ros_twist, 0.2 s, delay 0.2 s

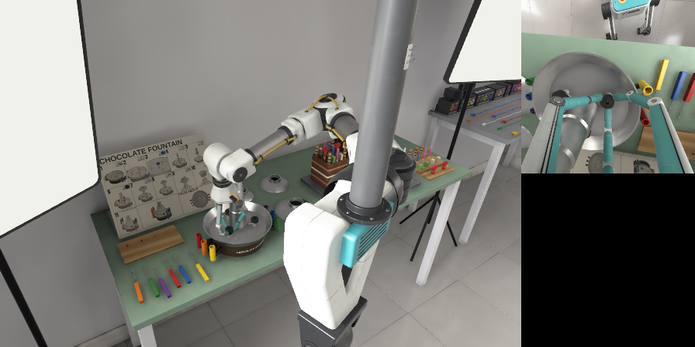R 496 -159 97, 4 -11 -99, 64 76 -6, 22, tips 0 -18 199, 15 8 199, -15 8 198. Base. Camera -227 483 907, 57 -63 -52, -74 -67 1

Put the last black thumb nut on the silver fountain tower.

twist: {linear: {x: -0.001, y: 0.001, z: 0.002}, angular: {x: 0.00, y: 0.01, z: -0.36}}
gripper: {position: 0.007}
thumb: {thumb_x: 0.000, thumb_y: -0.020, thumb_z: 0.006}
index: {index_x: 0.033, index_y: 0.015, index_z: 0.011}
middle: {middle_x: -0.030, middle_y: 0.021, middle_z: 0.014}
cmd_vel: {linear: {x: 0.000, y: 0.000}, angular: {z: 0.00}}
